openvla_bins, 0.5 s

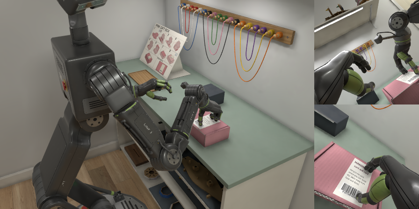R 232 73 1269, -1 80 60, 88 -28 39, 65, tips 14 7 124, 23 87 125, 6 87 125, -10 40 66, -21 39 60. L 45 -48 1305, 88 38 30, -48 78 41, 31, tips 15 -23 125, 24 -69 125, 7 -70 125, -10 -40 66, -22 -39 59. Base. Camera 1614, -2 -86 -51

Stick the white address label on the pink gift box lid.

131 107 108 129 128 128 160 129 131 128 128 125 128 128 125 128 128 128 128 128 128 128 128 128 128 128 128 128 84 128 128 128 128 128 128 128 128 128 128 128 128 128 128 128 128 128 128
